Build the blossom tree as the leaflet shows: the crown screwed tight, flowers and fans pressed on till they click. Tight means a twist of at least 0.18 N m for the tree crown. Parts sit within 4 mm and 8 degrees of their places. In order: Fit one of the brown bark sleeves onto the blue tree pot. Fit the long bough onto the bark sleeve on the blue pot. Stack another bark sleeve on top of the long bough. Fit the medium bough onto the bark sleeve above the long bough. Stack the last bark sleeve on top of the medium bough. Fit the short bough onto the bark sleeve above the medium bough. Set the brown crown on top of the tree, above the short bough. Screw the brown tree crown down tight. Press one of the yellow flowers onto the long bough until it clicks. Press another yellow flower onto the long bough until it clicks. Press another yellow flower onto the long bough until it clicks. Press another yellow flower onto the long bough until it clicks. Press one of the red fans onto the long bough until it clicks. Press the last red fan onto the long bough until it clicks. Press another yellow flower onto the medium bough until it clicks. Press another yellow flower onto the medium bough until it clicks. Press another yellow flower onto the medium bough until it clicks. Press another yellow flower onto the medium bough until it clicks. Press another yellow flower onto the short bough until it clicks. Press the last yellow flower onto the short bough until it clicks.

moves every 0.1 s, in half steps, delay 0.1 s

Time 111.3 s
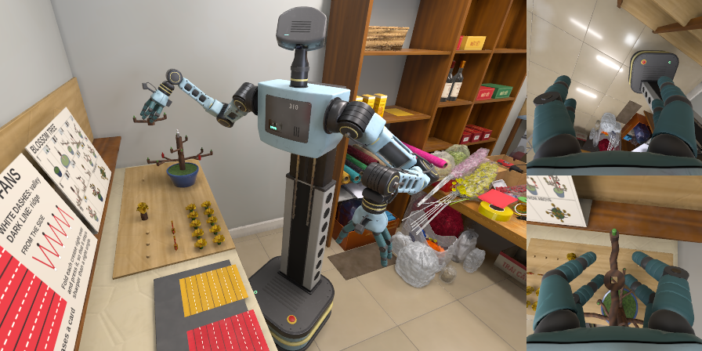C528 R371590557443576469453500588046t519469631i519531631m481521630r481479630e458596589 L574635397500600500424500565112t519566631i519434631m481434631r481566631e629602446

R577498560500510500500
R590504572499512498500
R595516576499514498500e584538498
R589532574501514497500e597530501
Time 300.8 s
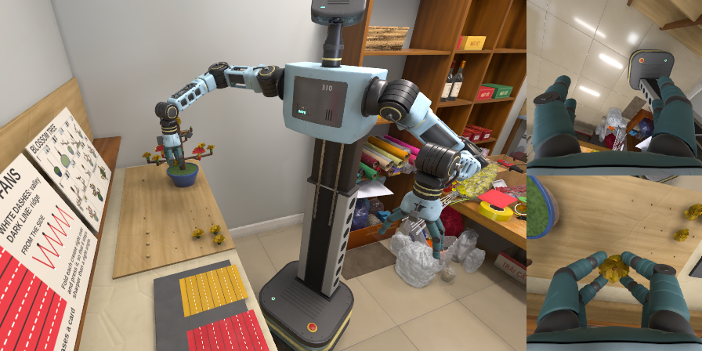C528 R406625517500600499552500415016t519483630i519516630m481515631r481483630e455545568 L598617387500600500425500566112t519566631i519434631m481434631r481566631e653584435

R437450621500492500500
R437454621501492502500e516492521
R437460626501492502500
R446476615
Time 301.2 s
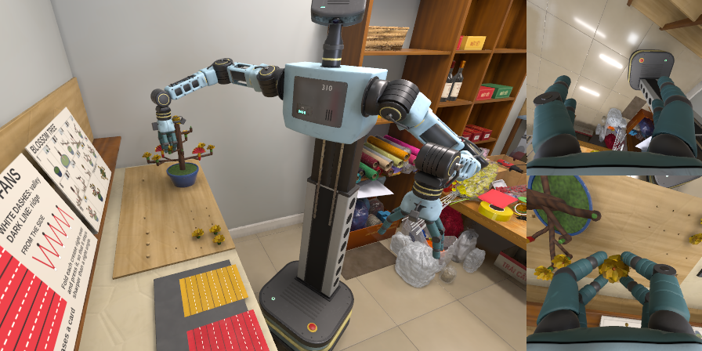C528 R396617537500600499556499417016t519483630i519516630m481515631r481483630e459541573 L598617387500600500425500566112t519566631i519434631m481434631r481566631e653584435

R459498596
R477512567503498501500
R489512535
hold
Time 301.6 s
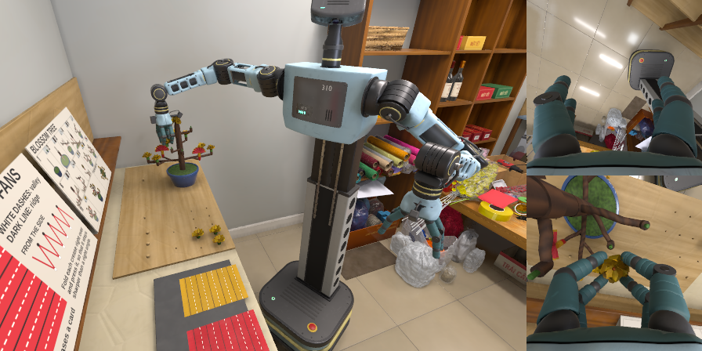C528 R389617552500600499558499419016t519483630i519516630m481515631r481483630e460541574 L598617387500600500425500566112t519566631i519434631m481434631r481566631e653584435

R502500504
hold
hold
hold
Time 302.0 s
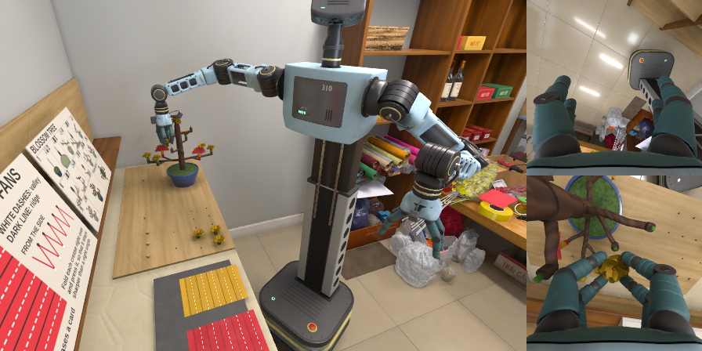C528 R389617553500600500558500419016t519483630i519516630m481515631r481483630e460541574 L598617387500600500425500566112t519566631i519434631m481434631r481566631e653584435

hold
R504500498
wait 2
R504498498
hold
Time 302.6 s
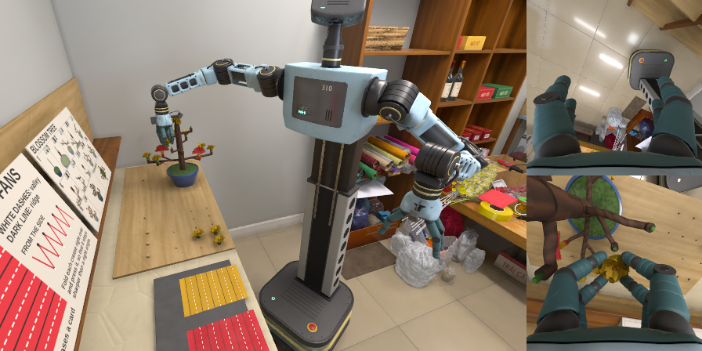C528 R389617553500600500558500419016t519483630i519516630m481515631r481483630e460541574 L598617387500600500425500566112t519566631i519434631m481434631r481566631e653584435

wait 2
R503498503
R508498503
R511498506
R514500507
R513500510
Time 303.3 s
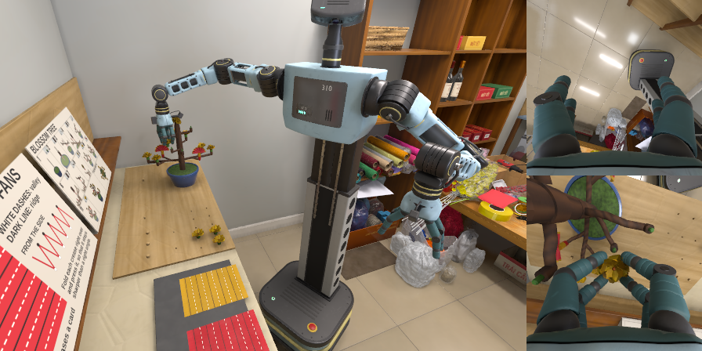C528 R390617553500600500558500419016t519483630i519516630m481515631r481483630e460541574 L598617387500600500425500566112t519566631i519434631m481434631r481566631e653584435

R513500510
R512500508
R511502506
R509506505t499509497i501484493m501482492r501517493
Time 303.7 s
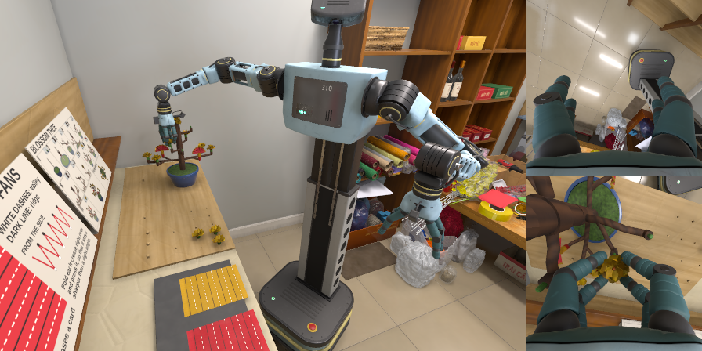C528 R392618555500600500558500419016t519483630i519516630m481515631r481483630e462540576 L598617387500600500425500566112t519566631i519434631m481434631r481566631e653584435

R506510504
R505512502
R503512501
R502512499
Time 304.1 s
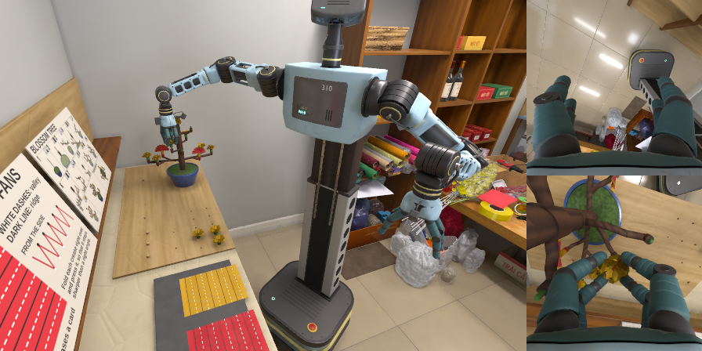C528 R393619556500600500558500419017t519483630i519516630m481515631r481483630e462540576 L598617387500600500425500566112t519566631i519434631m481434631r481566631e653584435

R502512499
hold
R503504501
hold
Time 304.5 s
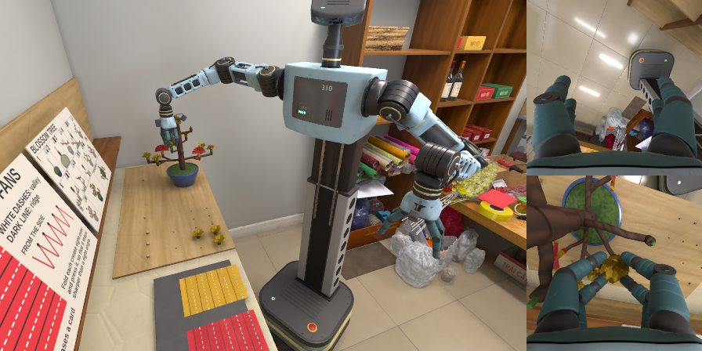C528 R393621555500600500558500419016t519483630i519516630m481515631r481483630e462540576 L598617387500600500425500566112t519566631i519434631m481434631r481566631e653584435

hold
Rt500505498i500492497m500491496r501509497
Rt500501500i500501500m500501500r500500501
Rt500498500i500502500m500502500r500498500
Rt500496500i500504500m500504500r500496500
Rt500489500i500510500m500512500r500489499
Rt499486500i500513500m500515500r500487500
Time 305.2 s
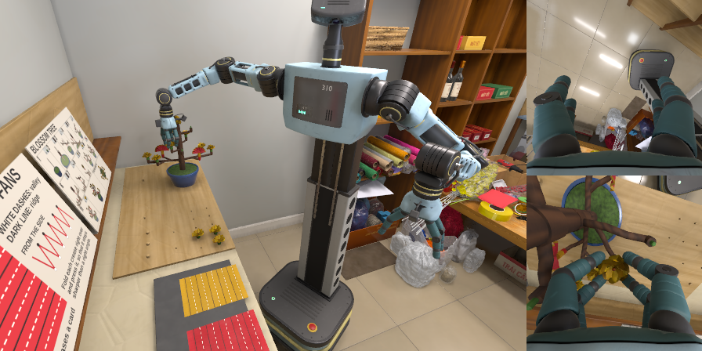C528 R393621555500600500558500419023t519480630i519519630m481519631r481480631e462540576 L598617387500600500425500566112t519566631i519434631m481434631r481566631e653584435

Rt499491500i500510500m500511500r500491500
Rt499497500i500505500m500505500r500496500
Rm500501500
hold
hold
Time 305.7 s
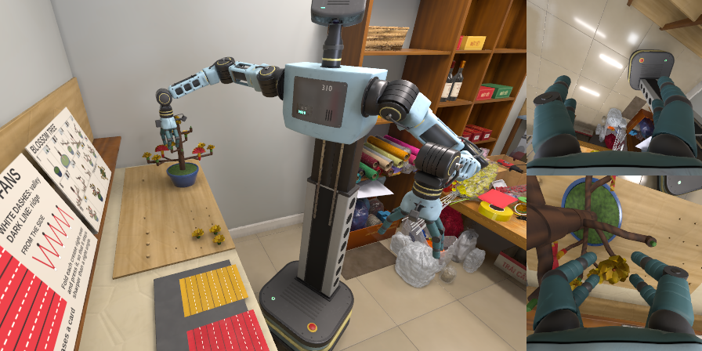C528 R393622556500600500558500419044t518470631i519530630m481531631r481470631e462540576 L598617387500600500425500566112t519566631i519434631m481434631r481566631e653584435

hold
R502490499
R502476499
R507456495498498501500
R515436485500496500500
R531440460500492500500
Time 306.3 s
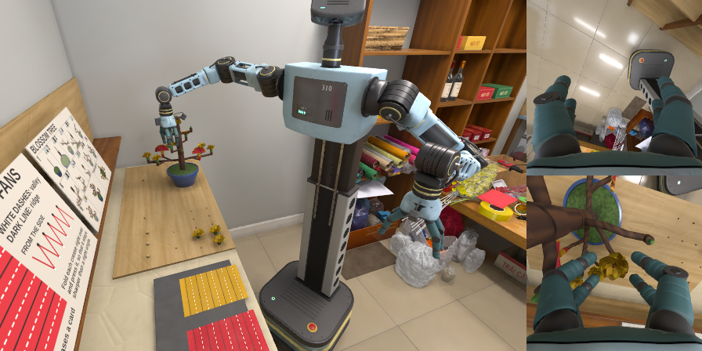C528 R393619555500600500559500419044t518470631i519530630m481531631r481470631e462539576 L598617387500600500425500566112t519566631i519434631m481434631r481566631e653584435

R550464430500486500500
R568498405499480498500
R575522393499476498500
R578538389499472498500
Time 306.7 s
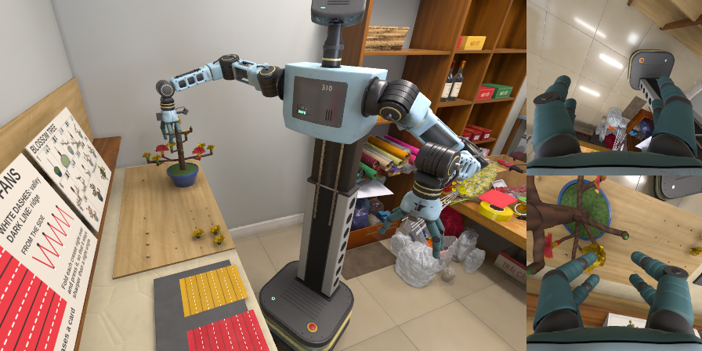C528 R399612546499600500564501423044t518470631i519530630m481531631r481470631e465537579 L598617387500600500425500566112t519566631i519434631m481434631r481566631e653584435

R578546389499470498500
R577552392497468499500
R576554395497466499500
R575554397497464499500
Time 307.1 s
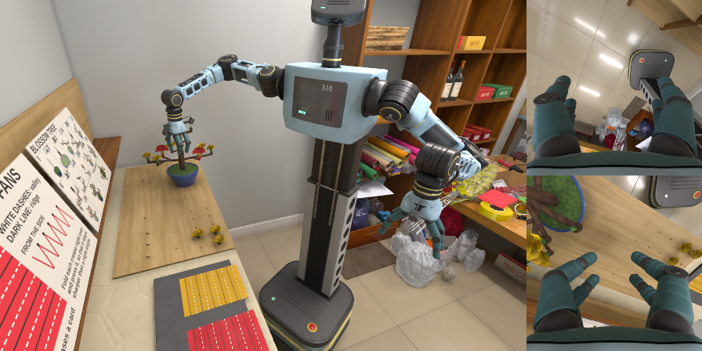C528 R411619528499600501576501435044t518470631i519530630m481531631r481470631e463538577 L598617387500600500425500566112t519566631i519434631m481434631r481566631e653584435

R573556398499464498500
R573556398499464498500
R571558399499464498500
R572560401498462501500
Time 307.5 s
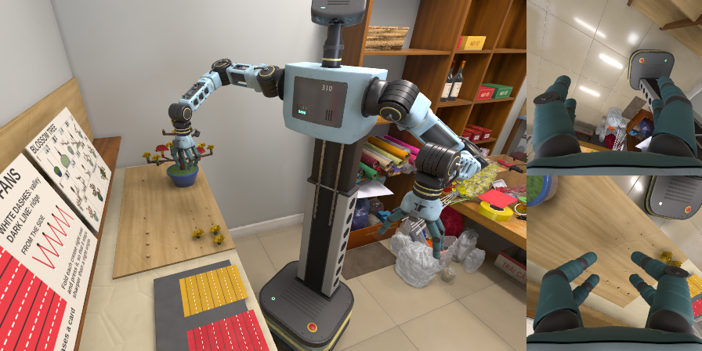C528 R423628510500600500587500451044t518470631i519530630m481531631r481470631e457543571 L598617387500600500425500566112t519566631i519434631m481434631r481566631e653584435

R570560401498464501500
R570562401498464501500e463552431
R570562401498464501500
R569564404498464501500
